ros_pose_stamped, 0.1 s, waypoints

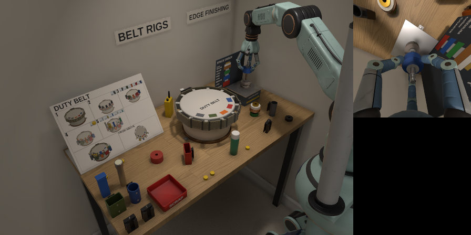R 608 -242 193, 1 0 -100, 100 4 1, 42, tips 0 -28 146, 26 15 146, -26 15 146. Camera -252 790 832, 67 -45 -59, -58 -81 -4
pose: {position: {x: 0.6076, y: -0.2425, z: 0.1930}, orientation: {x: 0.692, y: 0.722, z: 0.002, w: 0.003}}
gripper: {position: 0.0422}
thumb: {thumb_x: 0.0000, thumb_y: -0.0277, thumb_z: 0.1462}
index: {index_x: 0.0262, index_y: 0.0146, index_z: 0.1459}
middle: {middle_x: -0.0258, middle_y: 0.0147, middle_z: 0.1464}

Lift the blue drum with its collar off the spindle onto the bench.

pose: {position: {x: 0.6084, y: -0.2426, z: 0.2606}, orientation: {x: 0.690, y: 0.724, z: 0.001, w: 0.004}}
gripper: {position: 0.0284}
thumb: {thumb_x: 0.0000, thumb_y: -0.0148, thumb_z: 0.1419}
index: {index_x: 0.0105, index_y: 0.0057, index_z: 0.1397}
middle: {middle_x: -0.0098, middle_y: 0.0058, middle_z: 0.1398}
